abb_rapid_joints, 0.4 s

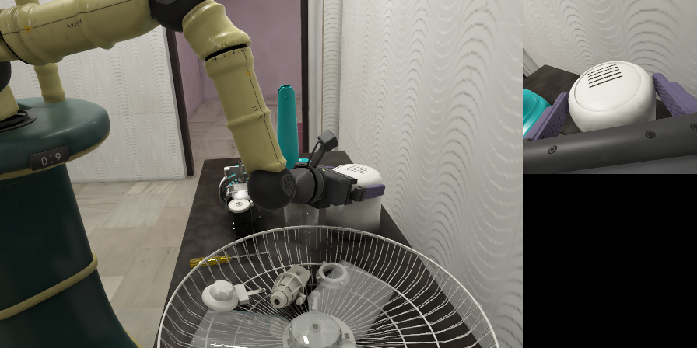R joints -37 72 -12 90 -56 -71 -157, 533 461 861, 10 95 -29, 99 -11 -2, 108. Torso joints 712. Camera 865 -138 1181, -64 65 -41, 73 68 -6
MoveAbsJ [-36.8,72.3,-11.7,90.2,-55.5,-71.5,-156.8], vmax, fine, tool0;
g_MoveTo 107.8;
Set_torso [711.8];

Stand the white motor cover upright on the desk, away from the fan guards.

MoveAbsJ [-36.8,72.8,-11.6,89.8,-55.4,-71.5,-156.9], vmax, fine, tool0;
g_MoveTo 110.0;
